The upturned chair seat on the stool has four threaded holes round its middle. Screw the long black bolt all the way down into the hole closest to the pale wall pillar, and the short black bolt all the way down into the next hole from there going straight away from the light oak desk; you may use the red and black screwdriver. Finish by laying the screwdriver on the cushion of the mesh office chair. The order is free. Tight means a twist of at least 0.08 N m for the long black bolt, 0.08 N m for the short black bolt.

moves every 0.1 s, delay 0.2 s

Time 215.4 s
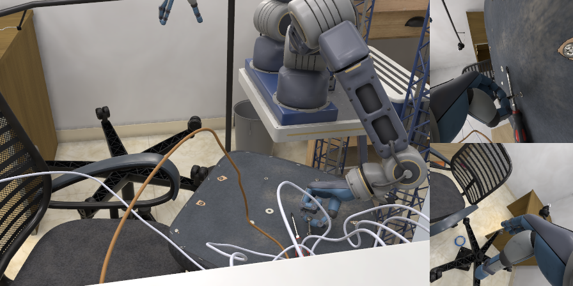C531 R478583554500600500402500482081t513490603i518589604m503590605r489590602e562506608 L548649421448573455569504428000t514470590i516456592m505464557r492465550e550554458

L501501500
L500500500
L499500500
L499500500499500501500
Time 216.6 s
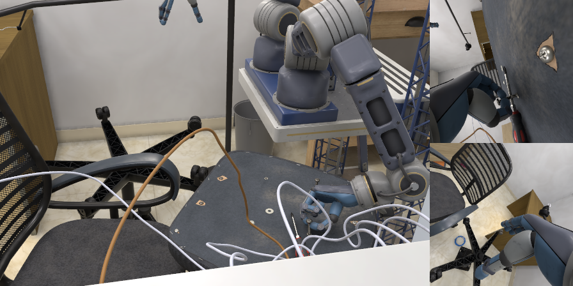C531 R478583554500600500402500482081t513490603i518589604m503590605r489590602e562506608 L548650421438562452568512427000t514470591i516456592m505464557r492465550e556558455

L501500500500500499500
L501500500500500498500
L501499500501500498500
Lt501497499
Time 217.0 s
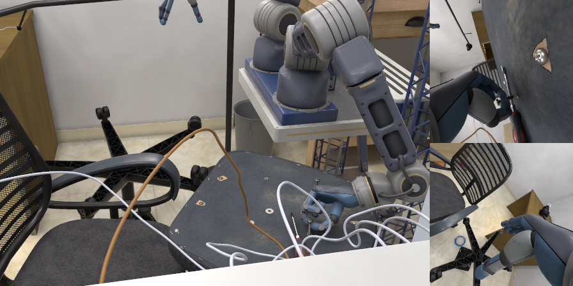C531 R478583554500600500402500482081t513490603i518589604m503590605r489590602e562506608 L548650421438562452568511427000t514470591i516456592m505464557r492465550e556558455

L499499500
hold
L500499501
hold
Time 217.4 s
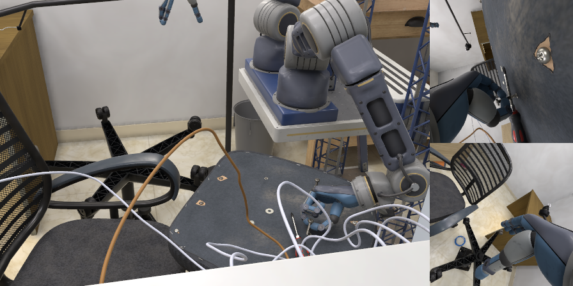C531 R478583554500600500402500482081t513490603i518589604m503590605r489590602e562506608 L548650421439564453568511427000t515470591i516456592m505464557r492465550e556558455

hold
L500497500
L500496500499500499500
L501497501499500497500
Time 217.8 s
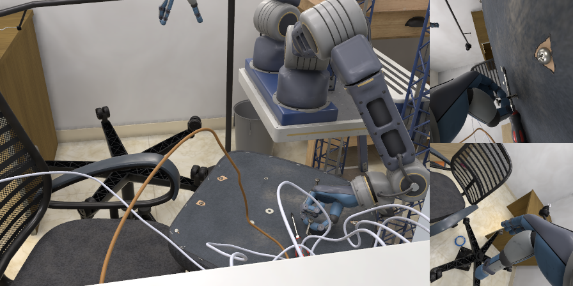C531 R478583554500600500402500482081t513490603i518589604m503590605r489590602e562506608 L548650421439563453568511428000t515470591i516456592m505464557r492465550e556558455

L502498501498500495500
L502499501498500494500
L502499501498500495500
L502499500498500497500
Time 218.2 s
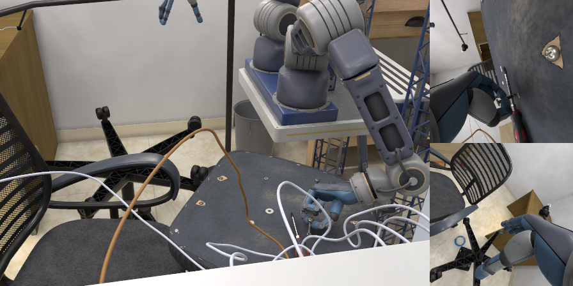C531 R478583554500600500402500482081t513490603i518589604m503590605r489590602e562506608 L548650421443566451568505427000t515470591i516456592m505464557r492465550e553555457

hold
hold
hold
L500500501499500502500
L499500501497500504500
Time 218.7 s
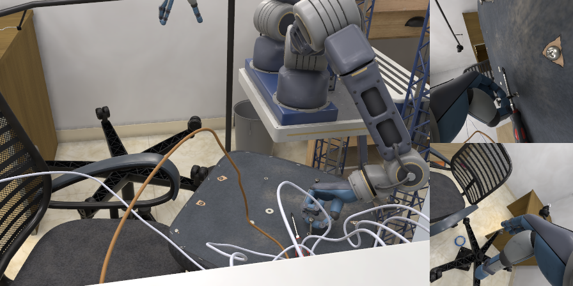C531 R478583554500600500402500482081t513490603i518589604m503590605r489590602e562506608 L549650421445567450569502427000t515470591i516456592m505464557r492465550e553554457

L500500500497500506500
L500500500497500506500
hold
L500499501499500501500
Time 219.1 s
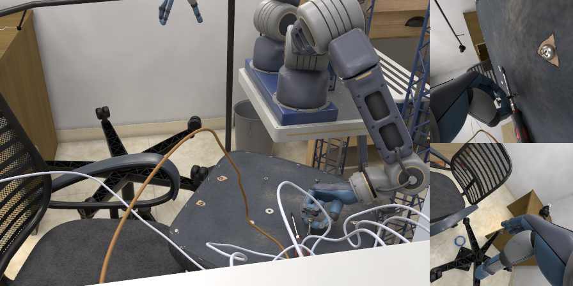C531 R478583554500600500402500482081t513490603i518589604m503590605r489590602e562506608 L548650421440561447568504427000t515470591i516456592m505464557r492465550e555556456

L501499501
hold
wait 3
L501500499
hold
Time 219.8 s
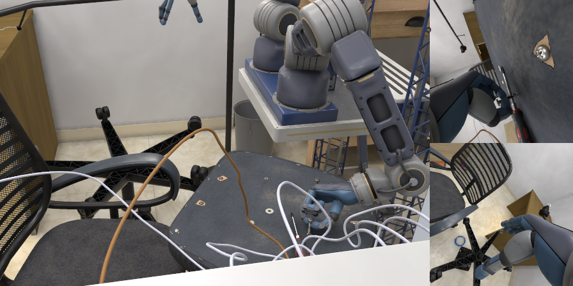C531 R478583554500600500402500482081t513490603i518589604m503590605r489590602e562506608 L548650421440560447568504427000t515470591i516456592m505464557r492465550e556556456

L500500500
L500500501
L500501501
L501501500
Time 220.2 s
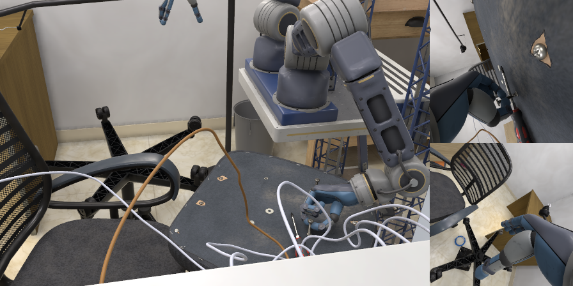C531 R478583554500600500402500482081t513490603i518589604m503590605r489590602e562506608 L548650421440560447568504427000t515470591i516456592m505464557r492465550e556556456

hold
L500500500
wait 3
Li501503499
L500500500t500497498i501504498
Lt500496498m500499499r500500499
Lm500499498
Lr500500498
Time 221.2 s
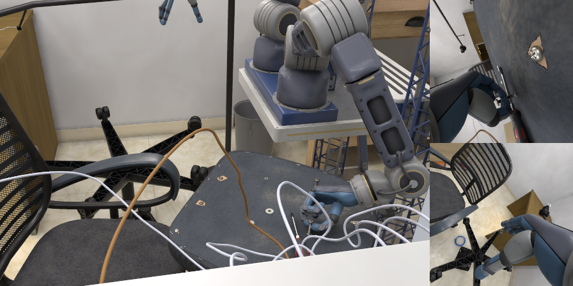C531 R478583554500600500402500482081t513490603i518589604m503590605r489590602e562506608 L548651421440560447568504427000t515470590i516456592m505463556r492465550e556557456

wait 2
Lt500498499i500502499
Lt501500500i500501500r500500501
Lt500502500i500498500
Lt500505500i500495500
Lt499511500i499486500m500500502r500500502
Lt499512501i498486500m500501504r500501504
Lt499505500m500500505r500501504
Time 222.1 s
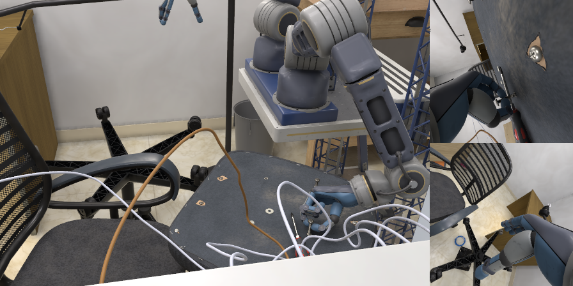C531 R478583554500600500402500482081t513490603i518589604m503590605r489590602e562506608 L548651421440560447568504427003t515473590i516453591m505462555r492465549e556557456

Li499496500m500500505r500501504
L502498501
L504495503r500500502
L507492505m500500501
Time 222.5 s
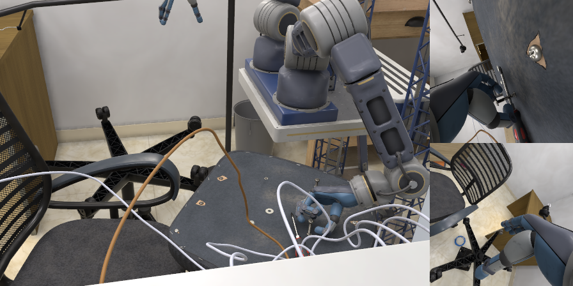C531 R478583554500600500402500482081t513490603i518589604m503590605r489590602e562506608 L548651421440560447568504427016t514480590i514441592m505463561r492466554e556557456

L508491507
L507487507t500501500
L505482505
L503479503t500502500i499499500
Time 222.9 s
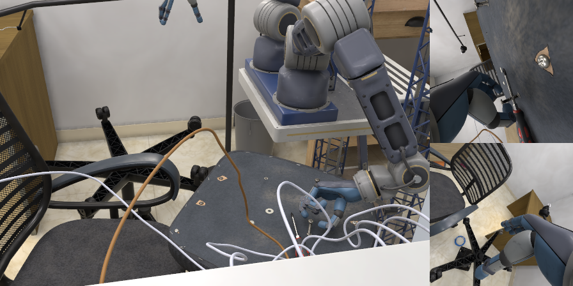C531 R478583554500600500402500482081t513490603i518589604m503590605r489590602e562506608 L551648423440560447568504427015t514480590i514441592m505463562r492466555e557553457

L502480501
L501485501
L501492501i500499500
hold
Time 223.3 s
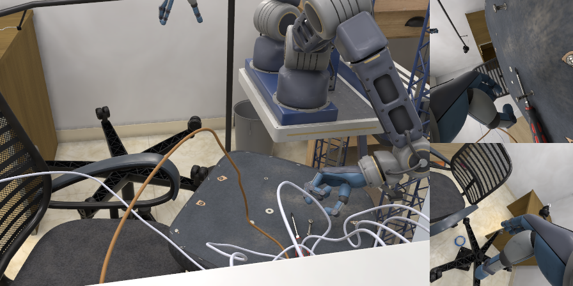C531 R478583554500600500402500482081t513490603i518589604m503590605r489590602e562506608 L552640424440560447568503427018t513482590i514440592m505463562r492466555e557548461

hold
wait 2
L501500500
hold
hold
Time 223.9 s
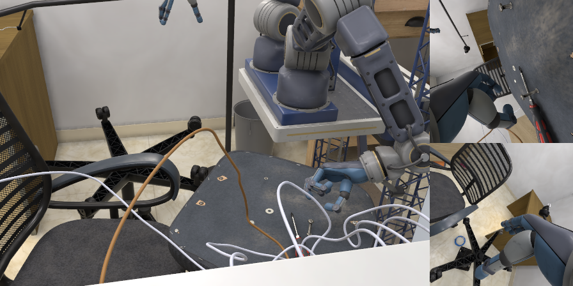C531 R478583554500600500402500482081t513490603i518589604m503590605r489590602e562506608 L552639424440560447568504427018t513482590i514439592m505463562r492466555e557547461

hold
Lt500501501i500499502m500500501
Lt501505507i500493508m499500510
Lt501515513i501483513m499490529
Lt500523512i503477510m499464540
Lt499523506i505481504m501451531
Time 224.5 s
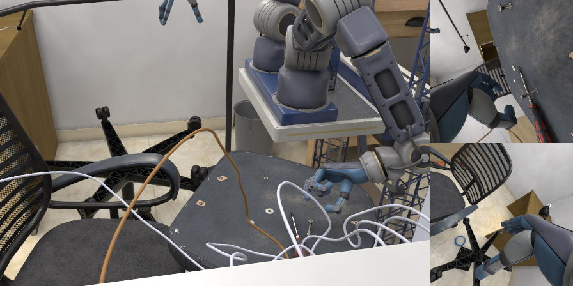C531 R478583554500600500402500482081t513490603i518589604m503590605r489590602e562506608 L552639424440560447568504427028t514488598i514431601m504463575r492466555e557548461

Li503492500m501459513
Li504496499m501477501
Lt499502499
hold
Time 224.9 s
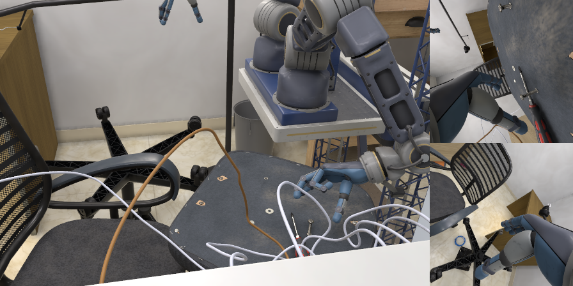C531 R478583554500600500402500482081t513490603i518589604m503590605r489590602e562506608 L552639424440560447568504427081t513510603i518412605m505414605r492466555e557548461

Lm500499500
L500499499501498500500t500498501i500502501m500502500
L497498495504492498500
L494496490507486496500t500493501i500507501m500506500
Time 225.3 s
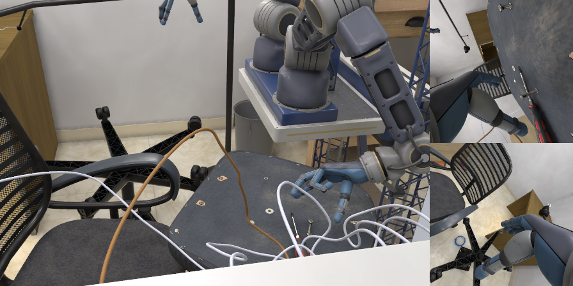C531 R478583554500600500402500482081t513490603i518589604m503590605r489590602e562506608 L552639423441560446569504428081t513510603i520411604m505411605r492466555e557547461

L491495486509480494500t500495501i500505501m500501500
L488496483511475493500t500493502i500502501m500503501r500500499
L487495482512474493500t500498500i500501500m500503500r499500500
L487496479512474493500t500497500i500505500m500511500
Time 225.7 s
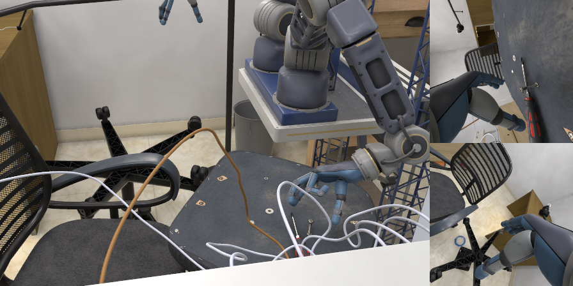C531 R478583554500600500402500482081t513490603i518589604m503590605r489590602e562506608 L549638417462572441587506451076t513504605i520416606m505414605r492466555e551542465

L485499476512474493500i500509499m500505500r500500501e472494512
L485502475510477494500t500498499i500504499m500505500
L488507480508483495500t500497500i500503500m500504500
L492510487505489497500t500496500i500502500
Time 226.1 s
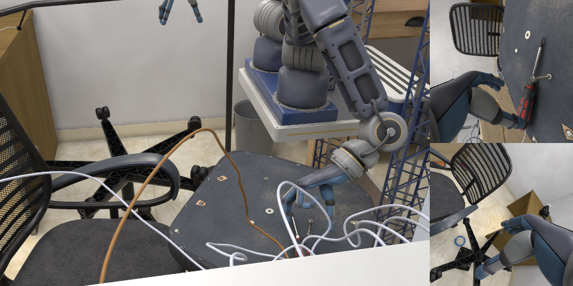C531 R478583554500600500402500482081t513490603i518589604m503590605r489590602e562506608 L544638407491584447599503487065t513501605i520424605m505422605r492466556e540539470

L496511494t500499500i500501500m501500500
L499509499t500495500i500503500m500501500r500500499
L501504501500500500500t500501500i500501500
Lt500496500i500503500m500504500
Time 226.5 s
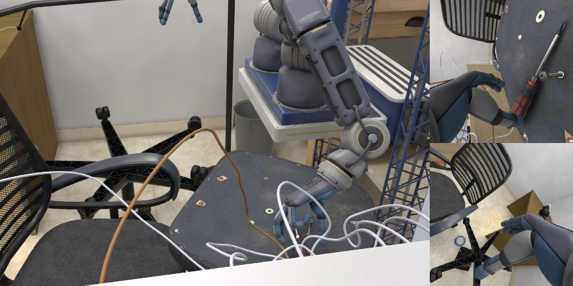C531 R478583554500600500402500482081t513490603i518589604m503590605r489590602e562506608 L542643403498587450600500497059t513497605i520426605m506425605r492466556e537542469

Lt500499500i500501500m500501500
L501499500t500494500i500503500m500502500r500500499
L501500500501500500500t500499500i500501500r500500501
L501503499505500499500i500499500m500499500r500500501
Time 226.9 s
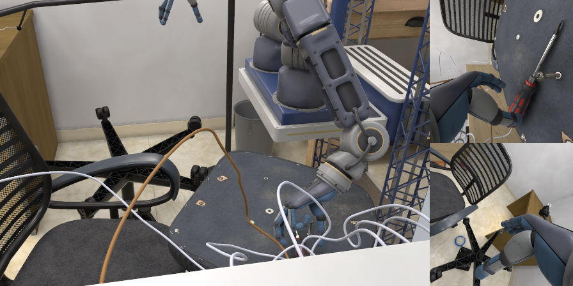C531 R478583554500600500402500482081t513490603i518589604m503590605r489590602e562506608 L542643404498587450600500497054t513494605i520428605m505428605r492466555e537543468

L502506497509499499500t500499500i500501500m500501500
L503508496512499499500t500494500i500504500m500504500r500500499
L503508497513499500500t500500499i500501500m500501500r500501500
L502509498512499500500t500494500i500503500m500503500r500500499
